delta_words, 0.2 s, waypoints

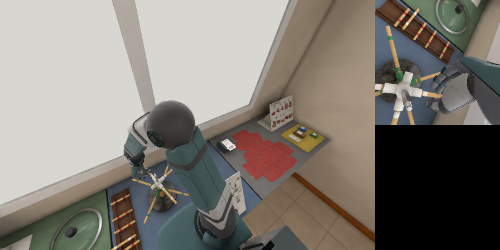R -221 674 339, 47 84 26, -82 53 -22, 18, tips 15 30 125, 24 63 125, 7 63 125. Base. Camera 966, 0 67 74, 100 0 0

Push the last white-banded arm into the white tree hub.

R left 37 down 25 near 53 ccw 20 tipright 3t500499500m500500500
